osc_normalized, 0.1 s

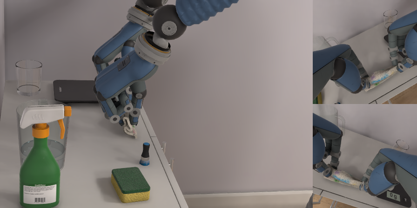R 791 -204 54, -21 23 -95, 97 -8 -23, 0, tips 28 61 199, 31 90 200, 11 72 101, -18 69 90. L 804 -60 54, -25 -18 -95, -97 9 24, 0, tips 26 -56 199, 32 -83 200, 11 -72 101, -19 -69 90. Camera 1049 1180 652, -23 -89 -40, -97 21 10

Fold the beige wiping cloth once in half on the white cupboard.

[0.063, -0.006, -0.017, -0.010, -0.049, 0.001, 1.00, 0.000, 0.000, 0.000, 0.000, 0.000, 0.000, 0.000, 0.000, 0.000, 0.000, 0.000, 0.000, 0.054, -0.009, -0.019, -0.011, -0.047, -0.003, 1.00, 0.004, -0.018, -0.007, 0.006, 0.017, -0.009, 0.000, 0.000, 0.000, 0.000, 0.000, 0.000]
